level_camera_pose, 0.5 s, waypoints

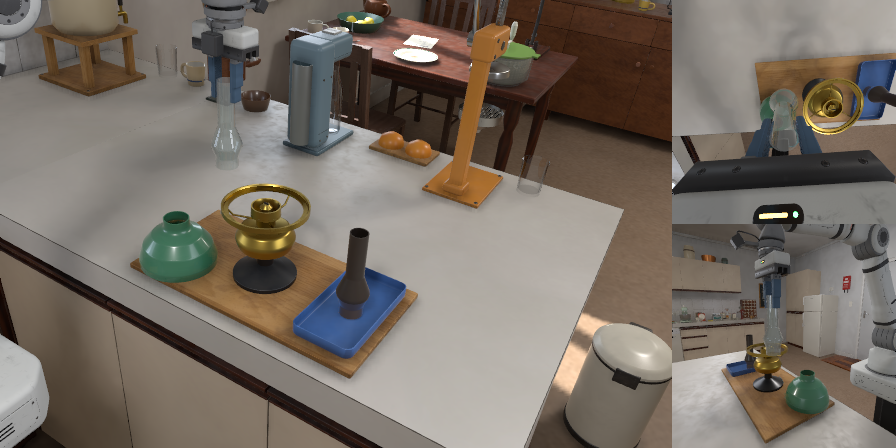R -169 400 1056, -1 100 0, 86 0 -50, 33. Base. Camera 734, 4 53 85, 100 -8 0
R458600514499600500586500450033 B500500500

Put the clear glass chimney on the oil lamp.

R475597492500600499586500450025
